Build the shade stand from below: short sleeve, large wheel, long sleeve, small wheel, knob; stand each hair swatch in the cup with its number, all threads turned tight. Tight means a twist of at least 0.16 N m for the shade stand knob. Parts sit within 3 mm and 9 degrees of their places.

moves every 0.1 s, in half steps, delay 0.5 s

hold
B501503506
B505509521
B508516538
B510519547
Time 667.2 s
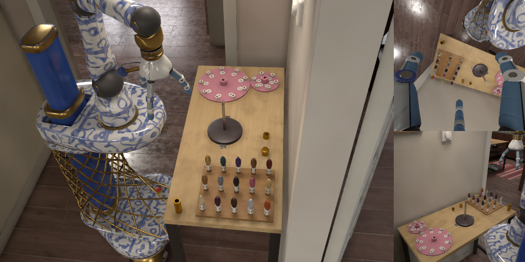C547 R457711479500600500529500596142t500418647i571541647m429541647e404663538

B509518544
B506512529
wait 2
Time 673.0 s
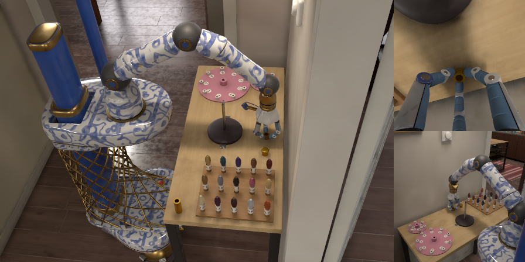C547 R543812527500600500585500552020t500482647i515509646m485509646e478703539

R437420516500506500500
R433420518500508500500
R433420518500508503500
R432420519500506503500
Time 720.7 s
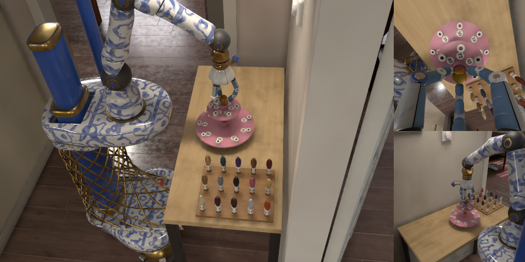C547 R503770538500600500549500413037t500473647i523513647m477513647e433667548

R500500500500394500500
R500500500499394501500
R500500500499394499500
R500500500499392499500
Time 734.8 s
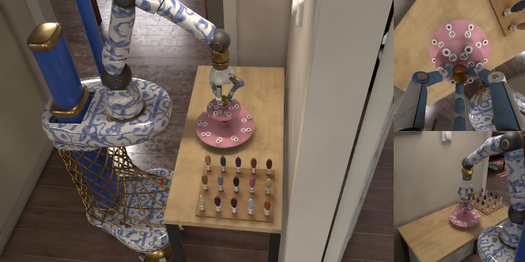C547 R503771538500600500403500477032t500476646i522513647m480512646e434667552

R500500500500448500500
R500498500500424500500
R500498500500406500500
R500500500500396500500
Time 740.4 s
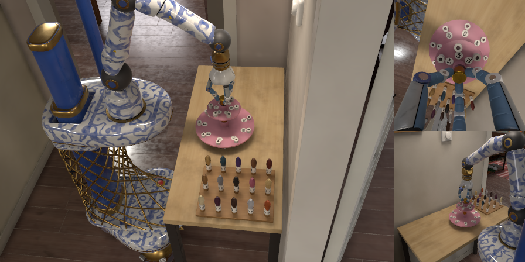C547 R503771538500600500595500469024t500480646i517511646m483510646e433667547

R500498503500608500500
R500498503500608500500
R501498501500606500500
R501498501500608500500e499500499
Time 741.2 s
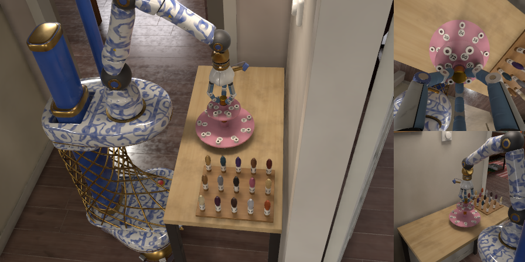C547 R502771538500600500470500404024t500480646i517511647m484510646e434667550

R500498500500544500500t500499500i501501500m499501500
Rt500498500i501501500m499500500
Rt500498500i501501500m498500500
Rt500497500i502502500m497501500
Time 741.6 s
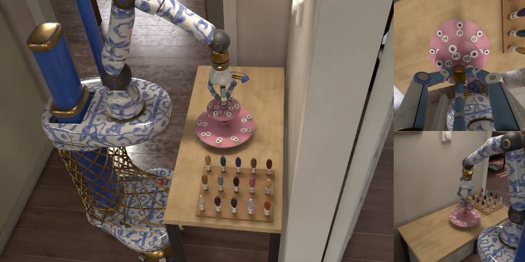C547 R502771538500600500412500452024t500479646i517510647m483510646e433667551

Rt500498500i502501500
Ri503501500m497501500
R501500499500494500500
R501502499500488500500t500499501m498501500
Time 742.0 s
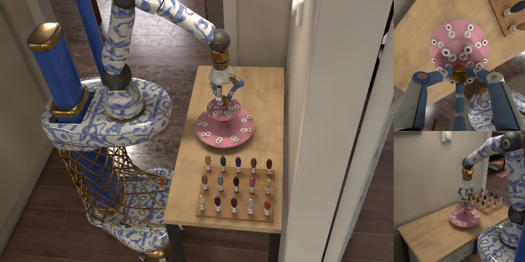C547 R502771538500600500403500476030t500476646i520512647m481512647e434668551

R500502500500470500500
R500500500500448500500t500499500
R500498500500424500500
R500498500500408500500
R500500500500398500500
R500500500500396500500
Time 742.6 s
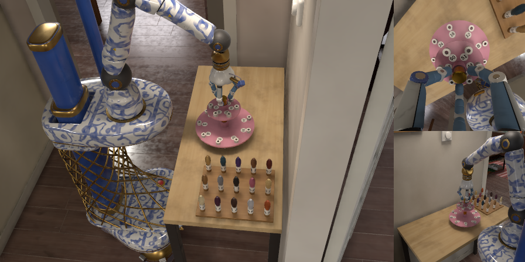C547 R503771538500600500404500472036t500475646i523513647m478513647e434668551

R500500500500396500500
R500500500500398500500
R500500500500396500500
R500500500500396500500
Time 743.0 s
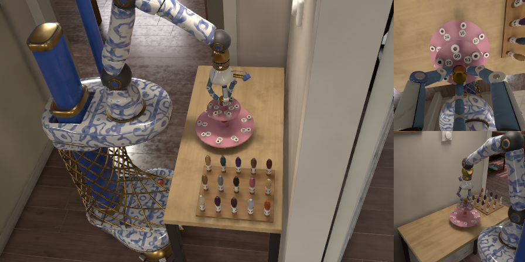C547 R503771538500600500430500429037t500474646i523513647m477513647e434668550

R500498500500396500500
R500498500500396500500
R500500500500396500500
R500500500500396500500
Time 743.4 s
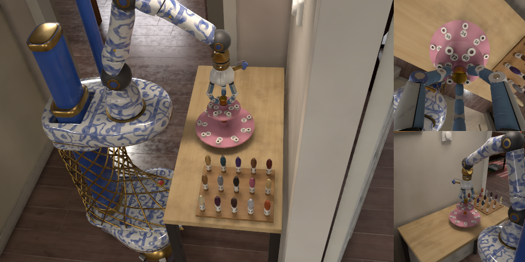C547 R503771538500600500497500400037t500474646i523513647m477513647e434668549

R500500500500396500500
R500500500500396500500
R500500500500398500500
R500498500500398500500
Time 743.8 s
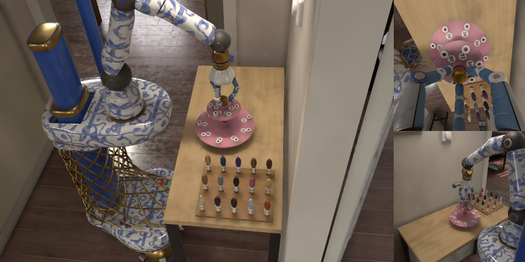C547 R503771538500600500567500426037t500474646i523513647m477513647e433668548

R500498500500396500500
R500500500499396499500
R500500500499396499500
R500500500500396500500
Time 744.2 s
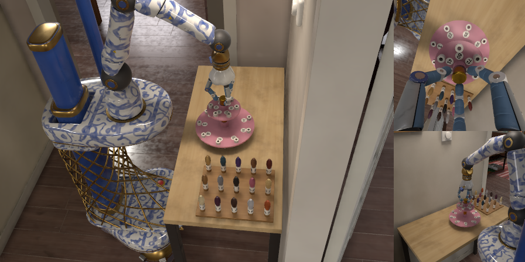C547 R503771538500600500600500492037t500474646i523513647m477513647e433668546

R500500500500396500500
R500500500500398500500t500502500i497498499m502499500
R500498500500412500500t500504500i495497499m504497500
R500498500500430500500t500504500i495497500m504497500
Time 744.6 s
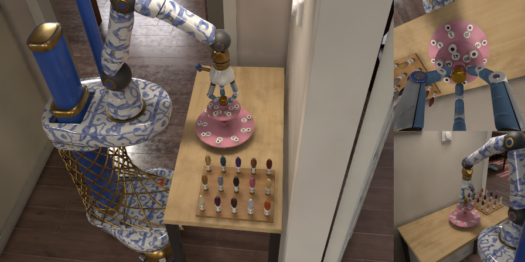C547 R503771538500600500578500562037t500474646i523513647m477513647e433668545

R500500500500458500500t500504500i496497500m505497500
Rt500505500i501500500m505497500
Rt500499500m505497500
Rt500510496i486491493m513493493
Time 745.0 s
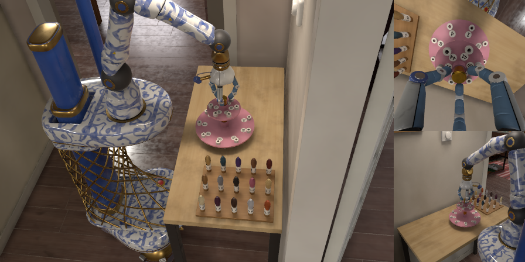C547 R503771538500600500514500599036t500474646i522513647m477513647e433668543

Rt500520490i474485485m524486484
hold
R499498499500502500500t500522489i473485483m526485482
R500498500500522500500t500522488i473484482
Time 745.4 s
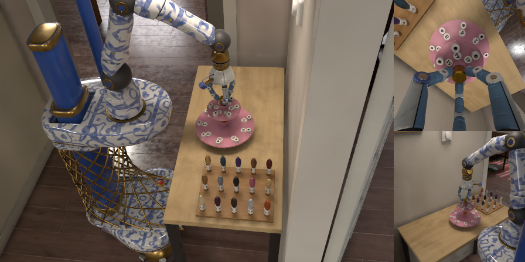C547 R503771538500600500481500598027t500478647i519511647m482510647e433668543

R500498500500548500500m527485481
R500498500500574500500t500524487i471483480m529484479
R500498500500594500500i470482479m529483478
R500498500500602500500t500525485i468481477m531482476
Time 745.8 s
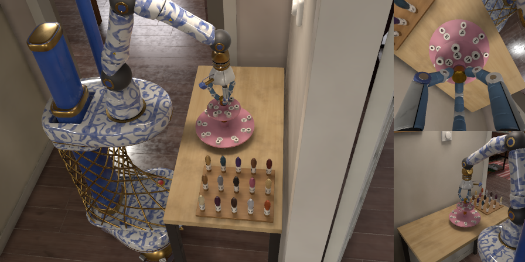C547 R503771538500600500481500598023t500480646i517510646m484509646e433668543

R499498501500602500500t500528483i465480473m534480472
R499498501500604500500t500529482i465479472m535480471
R499498501500604500500
R499498501500604500500
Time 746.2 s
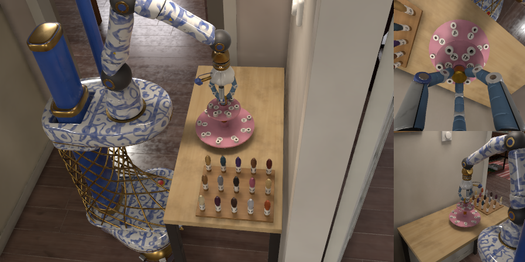C547 R503771538500600500521500598023t500480646i517510646m484509646e433668543

R499498501501604501500
R499498501503604500500
R499498501500604500500
R500498503500604500500
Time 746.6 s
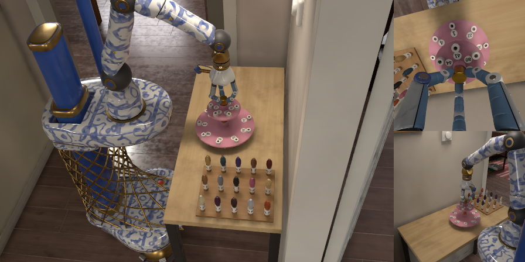C547 R503771538500600500582500557023t500480646i517510646m484509646e433668545

R500498503500604500500
R500498503500604500500
R501498501500602500500
R501498501501602499500
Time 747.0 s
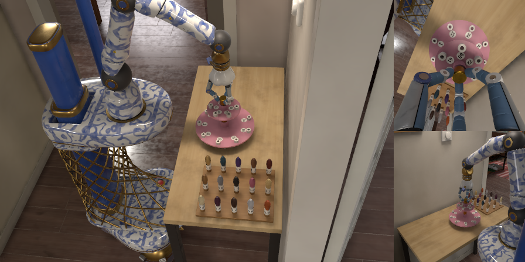C547 R503771538500600500599500485023t500480646i517510646m484509646e433668546

R501498501501602499500
R501498501500586500500
R501498501500566500500
R503498500501552499500
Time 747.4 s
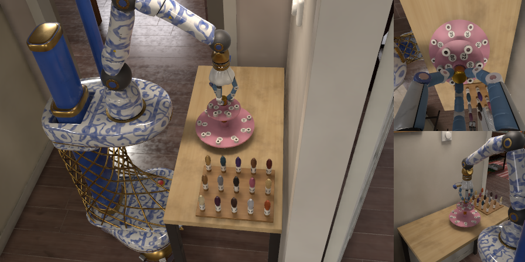C547 R502771538500600500562500421023t500480646i517510646m484509646e434668548

R503498500501546499500t500528483i462483472m531475471
R504498501500540500500i460485471m529473471
R504498501500536500500i459487471m528472472
R503498500500534500500
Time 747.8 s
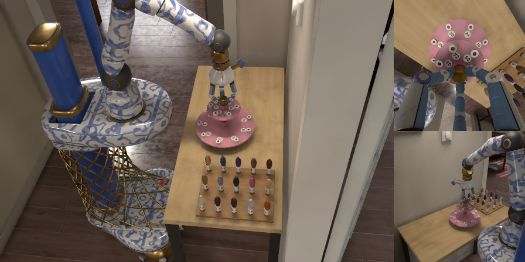C547 R502771538500600500500500400023t500480646i519508646m486511646e434668549

R503498500500532500500i459488471m527471471
R503498500500528500500
R504498498500526500500i458490471m526469471
R503498500500522500500
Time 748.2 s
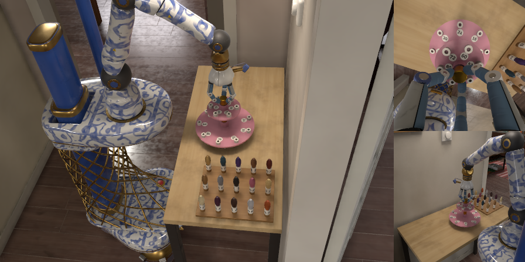C547 R502771538500600500469500405023t500481645i520505646m488513646e434668550

R501498501500520500500i459492473m526467471
R500498500500518500500m525465471
R501498499500514500500t501528483i459494473m524464470
hold
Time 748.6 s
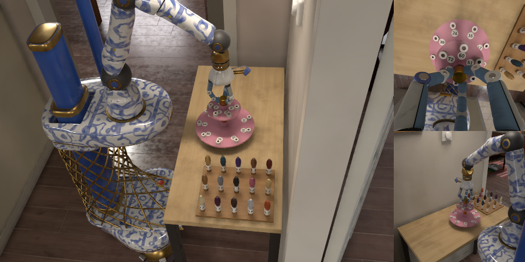C547 R502771538500600500450500413023t500481645i520505646m488514645e434668550

R500498500500506500500t501528483i459496474m523462470
Rt501528483i458497473m523461469
Rt501528483i458498474
Rt501528483i458499474m522460469
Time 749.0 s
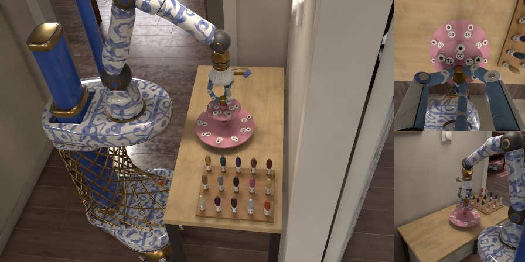C547 R503771538500600500440500420023t500481645i519503645m489516645e434668551

Rt501528483i458500474m522459469
Rt501528483i458501474m521458468
Rt502528483
R500496500t502528482i457502474
Rt502528482
Rt502528482i456503473
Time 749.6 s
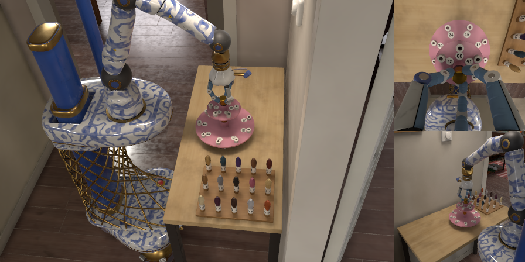C547 R503771538500600500438500421022t500481645i519504645m489516645e434668551

Rt502528483
Rt502528483i456504473
Rt502528483
R500496500500498500500t501516492i470497484m520473481
R500496500500484500500t500502499i497500499m502497499
R500496500500480500500t500499500i501500500m500501500
Rt500499500i501501500m499501500
Rt500499499i501501499m499500499
Rt500498499i501501499m499500499
Rt500494500i504506500m492500500
Rt500494501i503507501m490499500
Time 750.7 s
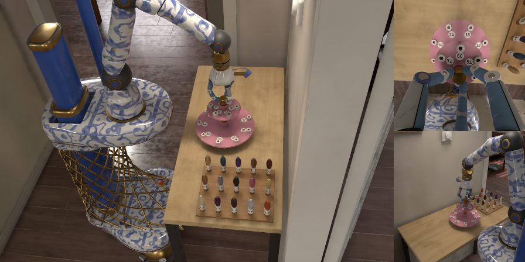C547 R503771538500600500443500418024t500480645i519504646m488516646e434668551

Rt500496501i502506501m492498501
Rt500499501i501504501m496498501
Rm498498501
hold
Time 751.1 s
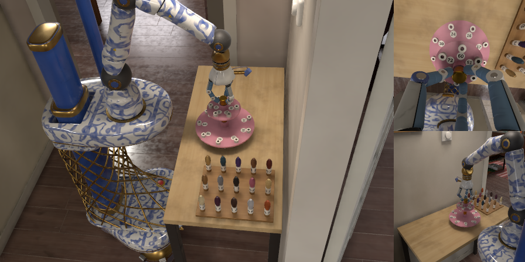C547 R503771538500600500447500415030t500477645i522506645m485518646e434668550

R500502500i500501500m500499500
hold
hold
hold
R500488500t500504500i495498500m505497500
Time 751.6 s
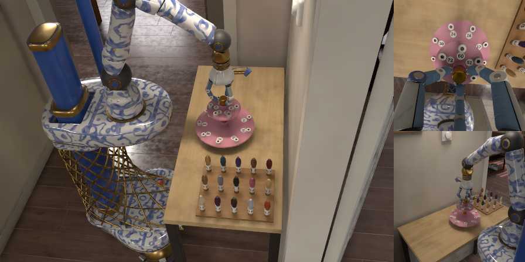C547 R503771538500600500447500415040t500472646i524513647m476515647e434668550

R499474499500498500500
R496452496500492500500t500505500i496497500m505497500
R490438491500484500500t500503499i496497498m504497498
R473432476500478500500t500510496i487492494m513492494
R456440460500474500500t500502500i497499499m503498499
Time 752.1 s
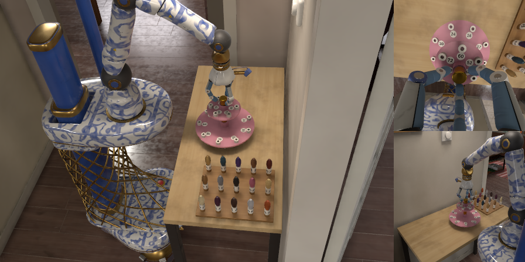C547 R503771538500600500447500415040t500472646i524514647m476515647e434668550

R441464446500474500500t500505498i493496497m507496497
R432492441499472501500t500496502i506504503m494504503
R436526445499472501500
R447554452499472501500t500496502
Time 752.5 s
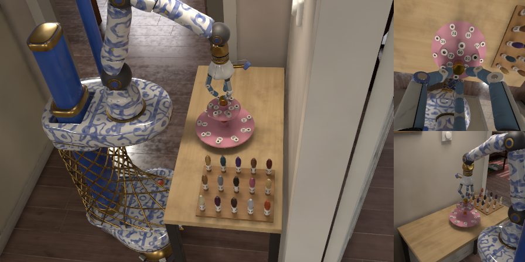C547 R502762537500600500452500412028t500478646i519511646m481511647e429666550

R464578465499474501500m497501501
R479590481499474501500
R490588491500474500500
R496576496500478500500
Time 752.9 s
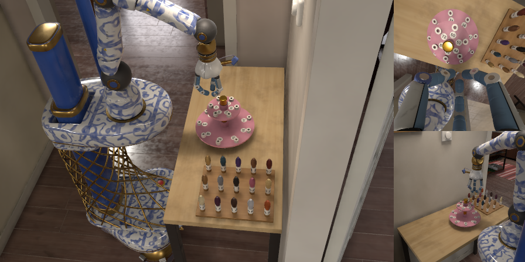C547 R490754527501600500470500405015t500483644i513507644m488507644e417664549

R499554499500484500500
R499534501499490499500
R500514500
R499504501
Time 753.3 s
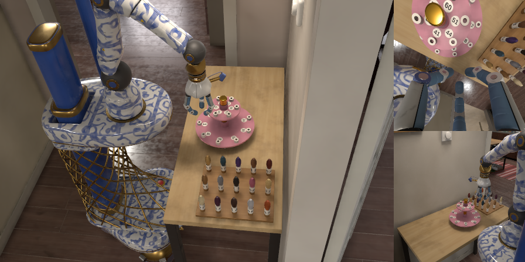C547 R482769519500600500489500401026t500479646i518511646m482511646e419664548

R500500500500500500500
hold
B500499500
B501492500
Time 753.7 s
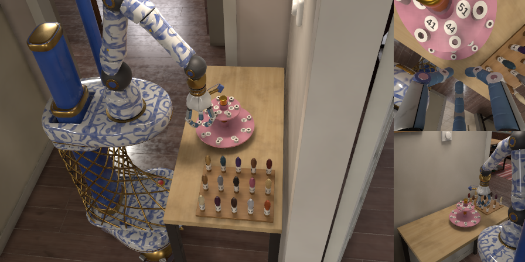C547 R481782519500600500502500400026t500479646i518511646m482510646e427666546

B503479500
B505465500
B506455500
B506451500
B506454500
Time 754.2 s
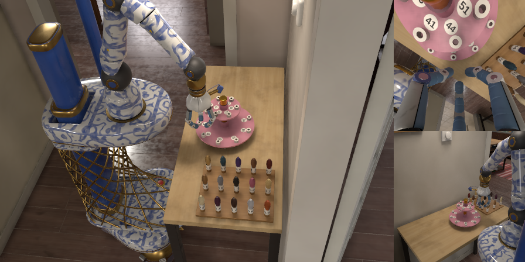C547 R481782519500600500502500400026t500479646i518511646m482510646e427666546

B505462500
B504475500
hold
hold
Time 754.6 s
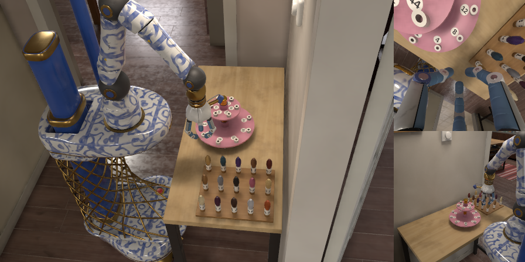C547 R481782503500600500502500400026t500479646i518511646m482510646e427666533

hold
hold
hold
hold
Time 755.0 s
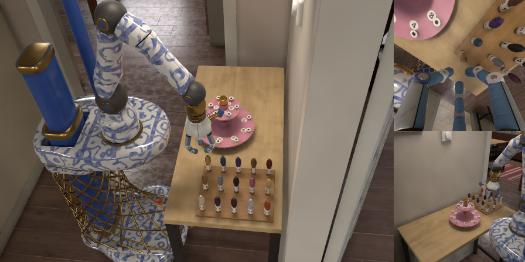C547 R481782489500600500502500400026t500479646i518511646m482510646e427666517

hold
hold
R504496501
R510494501
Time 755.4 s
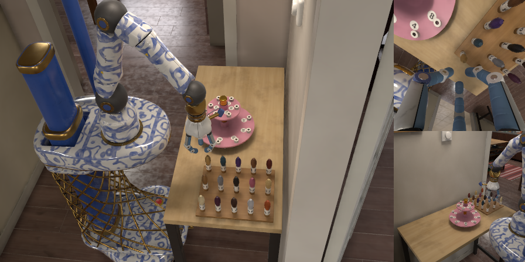C547 R481782489500600500502500400026t500479646i518511646m482510646e427666517

R521500498
R528512496
R522528496
R510538498
R501534499
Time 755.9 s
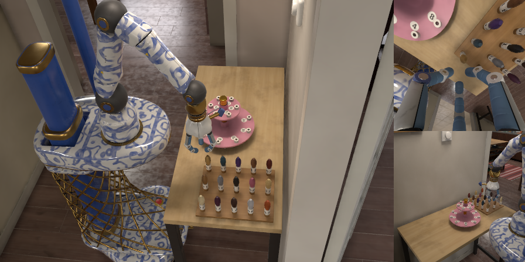C547 R482782490500600500502500400026t500479646i518511646m482510646e427666517

R500522500
R500510500
R500504500
hold
